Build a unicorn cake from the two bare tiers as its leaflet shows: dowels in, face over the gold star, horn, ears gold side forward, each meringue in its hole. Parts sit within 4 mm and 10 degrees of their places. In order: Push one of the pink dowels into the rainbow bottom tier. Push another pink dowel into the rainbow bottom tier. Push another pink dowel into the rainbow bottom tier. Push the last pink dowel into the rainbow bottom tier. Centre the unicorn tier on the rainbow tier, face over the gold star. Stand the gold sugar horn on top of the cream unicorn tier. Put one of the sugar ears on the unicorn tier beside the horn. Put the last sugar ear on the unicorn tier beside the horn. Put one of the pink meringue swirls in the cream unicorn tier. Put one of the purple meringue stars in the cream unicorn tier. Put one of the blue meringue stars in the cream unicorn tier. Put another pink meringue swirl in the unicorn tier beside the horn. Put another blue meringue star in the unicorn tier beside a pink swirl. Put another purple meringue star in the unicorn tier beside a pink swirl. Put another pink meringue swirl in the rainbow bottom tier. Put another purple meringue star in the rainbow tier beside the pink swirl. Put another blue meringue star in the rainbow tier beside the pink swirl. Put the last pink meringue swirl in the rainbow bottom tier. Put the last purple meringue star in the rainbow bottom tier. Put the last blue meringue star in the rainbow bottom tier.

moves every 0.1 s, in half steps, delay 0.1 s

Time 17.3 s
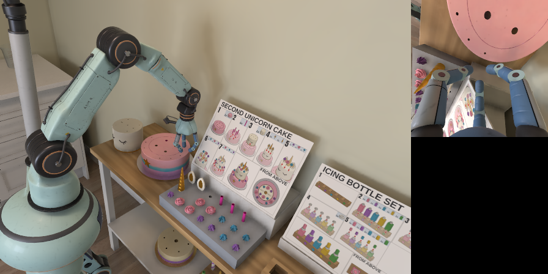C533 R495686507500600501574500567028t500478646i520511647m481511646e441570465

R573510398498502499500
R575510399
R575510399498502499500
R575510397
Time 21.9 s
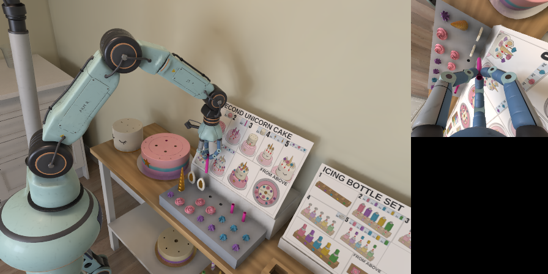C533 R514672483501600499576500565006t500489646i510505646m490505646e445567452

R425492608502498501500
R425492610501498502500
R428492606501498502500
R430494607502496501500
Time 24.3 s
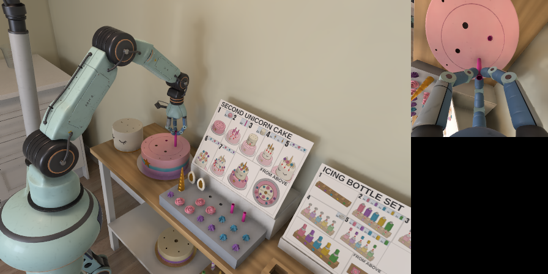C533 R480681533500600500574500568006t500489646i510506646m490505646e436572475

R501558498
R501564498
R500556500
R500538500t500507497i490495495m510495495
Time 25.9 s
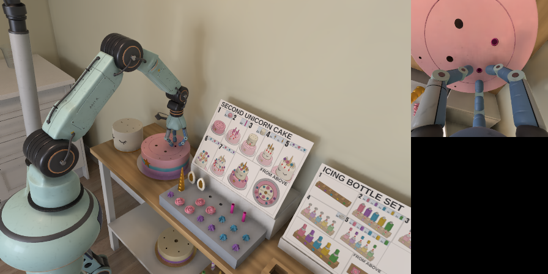C533 R481694533500600500574500568028t500478646i519511646m481511646e440578479

R528410462
R548434433
R566472407
R575500397498502501500
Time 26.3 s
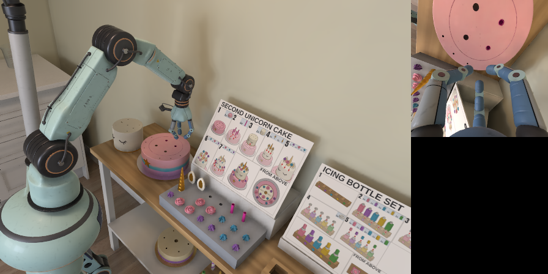C533 R488679522500600501574499568029t500478646i519512646m480511646e437570470

R576512395
R576520393498502499500
R574520394
R576520395498502499500
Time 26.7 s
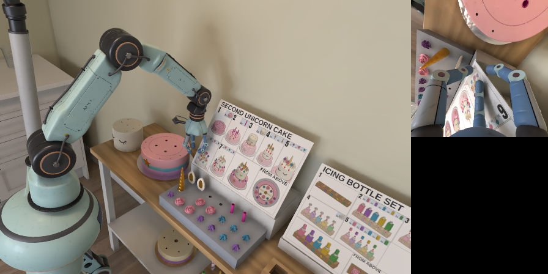C533 R505682499500600500574500567029t500478646i519512646m480511646e444570461

R575518397
R576520395498502499500
R576520395
R573518396499502498500
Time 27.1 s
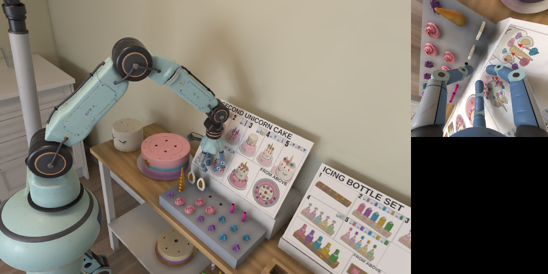C533 R521686476499600500575501566029t500478646i519512646m480511646e453574452

R574518394
R573518398501502498500
R569520405500502500500
R548524433498502499500
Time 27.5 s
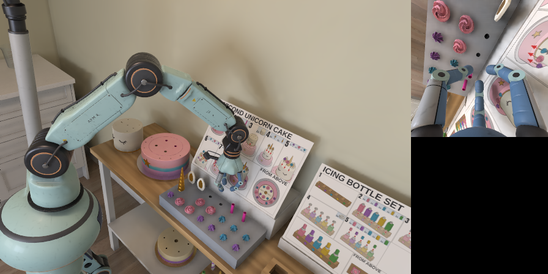C533 R537690453500600501576500565029t500478646i519512646m480511646e463581443

R528528462
R512518487
R503506497
hold
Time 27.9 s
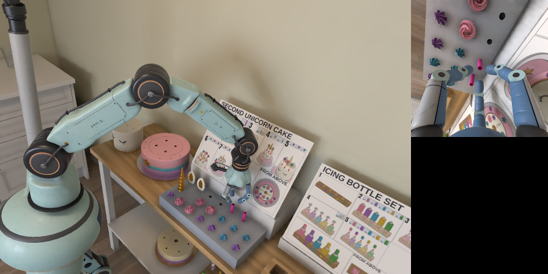C533 R542694446499600500576501564029t500478646i519512646m480511646e469587438

hold
R501520502t500503500i497498500m504498500
R501540502t500502499i497498499m503498499
R501544502t500503500i497498500m503498500
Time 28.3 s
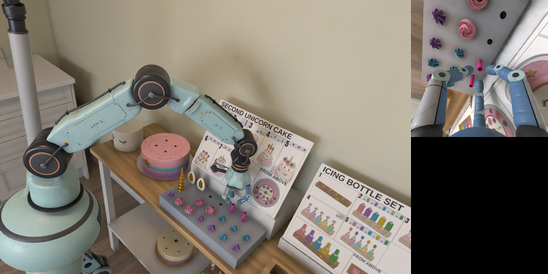C533 R542697446500600500576500564026t500480646i518511646m482510646e469587438

R502536501t500502500i497498499m504498499
R500520500t500501501i499499501m501500501
Rt500502499i496498498m504498498
Rt500499500i501501500m499501500
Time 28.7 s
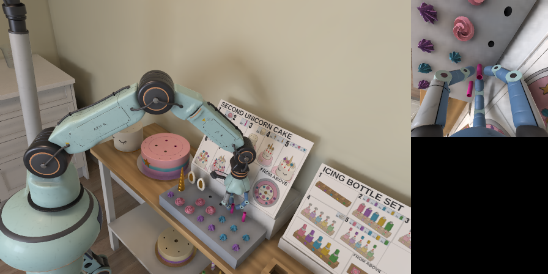C533 R543703446500600500576500564019t500482646i515509646m485509646e472591439

R500500500t500504501i497498501m503498501
Rt500503501i499499502
Rt500504501i497498501
Rt500505500i495497500m505497500
Rt500506500i495497500m505497500
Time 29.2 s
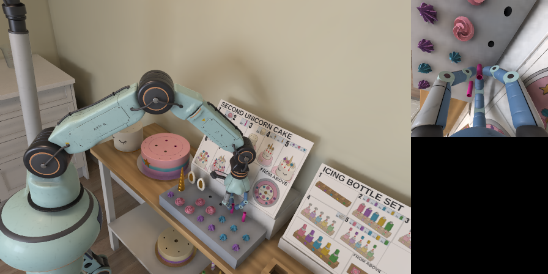C533 R543703446500600500577500564013t500485647i513508647m487507647e472591439

Rt500506500i495497500m505497500
Rt500504497i494497496m506497496
Rt500508495i489494493m511494493
Rt500511493i485491490m515491490
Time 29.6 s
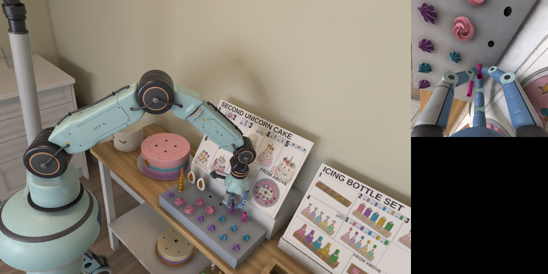C533 R543703446500600500577500564008t500488648i511506648m490506648e472591439

Ri486492491m514492491
hold
hold
R500476500
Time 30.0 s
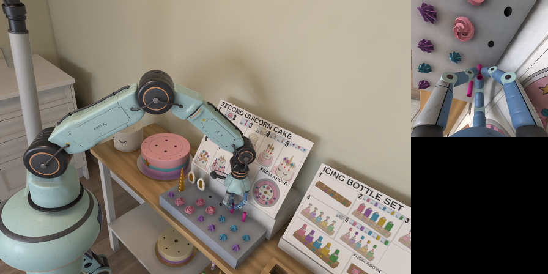C533 R543703446500600500577500564006t500489646i510506647m490506647e472591439

R500450500
R500430500
R497416503
R482406520
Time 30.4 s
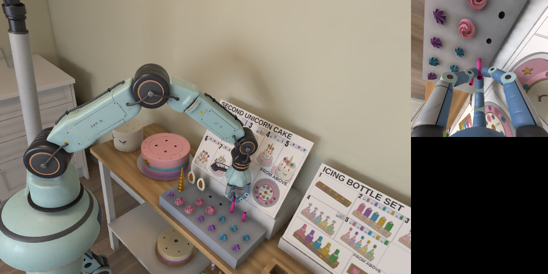C533 R542692446500600500576500564006t500489646i510506647m490506647e469587439

R461406541500500500500
R436430565
R418460583500498500500
R412480589
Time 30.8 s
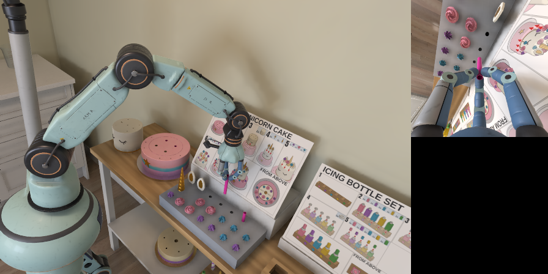C533 R532675457501600500576499564006t500489646i510506647m490506647e458575441

R410488591
R410494591501498502500
R407494592
R409494593
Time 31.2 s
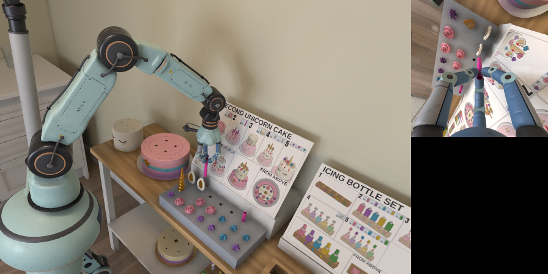C533 R513672476501600500576499566006t500489646i510506647m490506647e445566448

R407494594499498502500
R409494593
R409494593502498501500
R409494593
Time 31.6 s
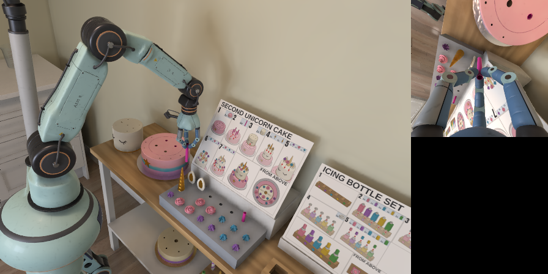C533 R493671496501600499575500566006t500489646i510506647m490506647e434562454

R410494591501498502500
R409494593
R409494593501498502500
R412500589
